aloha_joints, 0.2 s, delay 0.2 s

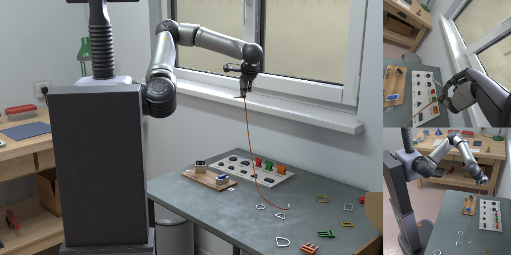R joints 128 1 -89 116 -90 89 70, 311 -452 348, 0 7 -100, 100 -9 0, 0, tips 14 34 91, 16 44 93, 5 38 53, -9 37 47. Torso joints 828. Base. Camera -1234 -214 742, 95 -3 -31, -4 -100 -2
[2.228, 0.009, -1.554, 2.018, -1.572, 1.546, 1.229, 0.00, 0.014, 0.034, 0.091, 0.016, 0.044, 0.093, 0.005, 0.038, 0.053, -0.009, 0.037, 0.047, 0.828, 0.000, 0.000, 0.000]

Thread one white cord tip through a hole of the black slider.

[2.107, -0.069, -1.273, 2.002, -1.399, 1.470, 1.133, 0.01, 0.018, 0.055, 0.074, 0.021, 0.023, 0.074, 0.005, 0.038, 0.053, -0.009, 0.037, 0.047, 0.828, 0.000, 0.000, 0.000]
